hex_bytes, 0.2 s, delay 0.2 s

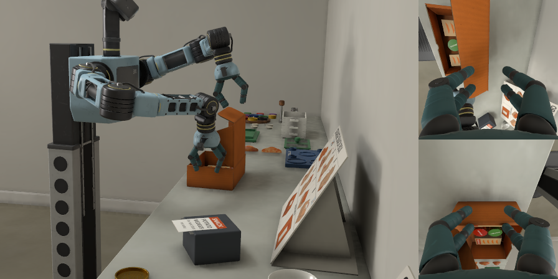R 5 416 1662, 6 96 27, -97 0 23, 52, tips 18 -34 131, 19 34 131, -19 34 132, -19 -35 131. L 89 210 1752, 26 96 -6, 94 -27 -22, 46, tips 18 31 131, 19 -31 131, -19 -31 131, -19 32 131. Base. Camera 502, 0 19 98, 100 -2 0

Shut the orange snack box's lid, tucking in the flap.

80080080080080080087E8008008008008008008008008008008008007FF66A9008647FF7F194B800800800800800800800800800800800800800800800
